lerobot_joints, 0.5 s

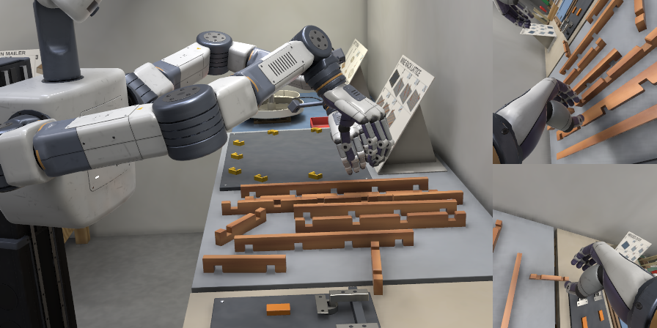R joints 100 0 -82 71 -120 96 -100, 621 82 233, 0 0 -100, 98 -22 0, 38, tips 15 21 124, 21 73 125, 4 74 125, -12 74 122, -27 76 109. L joints -44 105 29 88 140 -52 -90, 529 449 91, 26 6 -96, -30 95 -3, 27, tips 15 -26 125, 21 -68 126, 4 -68 125, -12 -69 122, -28 -70 109. Torso joints 651. Base. Camera 807 -1104 598, -32 90 -30, 95 32 -6
{"right_j1.pos": 100.2, "right_j2.pos": -0.1, "right_j3.pos": -81.8, "right_j4.pos": 71.1, "right_j5.pos": -119.8, "right_j6.pos": 95.8, "right_j7.pos": -100.4, "right_grip.pos": 39, "right_thumb_x.pos": 15.3, "right_thumb_y.pos": 20.7, "right_thumb_z.pos": 124.2, "right_index_x.pos": 20.9, "right_index_y.pos": 73.1, "right_index_z.pos": 125.1, "right_middle_x.pos": 4.1, "right_middle_y.pos": 73.6, "right_middle_z.pos": 125.2, "right_ring_x.pos": -12.4, "right_ring_y.pos": 74.1, "right_ring_z.pos": 121.8, "right_little_x.pos": -27.2, "right_little_y.pos": 76.2, "right_little_z.pos": 109.4, "left_j1.pos": -44.0, "left_j2.pos": 104.9, "left_j3.pos": 29.4, "left_j4.pos": 87.8, "left_j5.pos": 140.0, "left_j6.pos": -51.9, "left_j7.pos": -89.9, "left_grip.pos": 28, "left_thumb_x.pos": 14.7, "left_thumb_y.pos": -26.2, "left_thumb_z.pos": 124.5, "left_index_x.pos": 21.3, "left_index_y.pos": -67.9, "left_index_z.pos": 125.7, "left_middle_x.pos": 4.0, "left_middle_y.pos": -68.1, "left_middle_z.pos": 125.3, "left_ring_x.pos": -12.4, "left_ring_y.pos": -68.6, "left_ring_z.pos": 121.8, "left_little_x.pos": -27.6, "left_little_y.pos": -69.8, "left_little_z.pos": 109.5, "t1.pos": 650.9, "forward.pos": 0.0, "left.pos": 0.0, "turn_left.pos": 0.0}

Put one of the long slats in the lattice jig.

{"right_j1.pos": 101.7, "right_j2.pos": -2.0, "right_j3.pos": -83.9, "right_j4.pos": 67.7, "right_j5.pos": -118.7, "right_j6.pos": 100.3, "right_j7.pos": -92.1, "right_grip.pos": 39, "right_thumb_x.pos": 15.0, "right_thumb_y.pos": 20.2, "right_thumb_z.pos": 124.6, "right_index_x.pos": 20.9, "right_index_y.pos": 72.8, "right_index_z.pos": 125.4, "right_middle_x.pos": 4.1, "right_middle_y.pos": 73.2, "right_middle_z.pos": 125.4, "right_ring_x.pos": -12.5, "right_ring_y.pos": 73.8, "right_ring_z.pos": 121.8, "right_little_x.pos": -27.1, "right_little_y.pos": 75.8, "right_little_z.pos": 109.5, "left_j1.pos": -32.7, "left_j2.pos": 103.7, "left_j3.pos": 25.4, "left_j4.pos": 93.6, "left_j5.pos": 133.2, "left_j6.pos": -54.7, "left_j7.pos": -70.6, "left_grip.pos": 43, "left_thumb_x.pos": 14.7, "left_thumb_y.pos": -18.2, "left_thumb_z.pos": 124.5, "left_index_x.pos": 21.3, "left_index_y.pos": -74.9, "left_index_z.pos": 125.7, "left_middle_x.pos": 4.0, "left_middle_y.pos": -75.1, "left_middle_z.pos": 125.3, "left_ring_x.pos": -12.4, "left_ring_y.pos": -75.6, "left_ring_z.pos": 121.7, "left_little_x.pos": -27.6, "left_little_y.pos": -77.8, "left_little_z.pos": 109.5, "t1.pos": 650.5, "forward.pos": 0.1, "left.pos": -0.1, "turn_left.pos": 0.0}
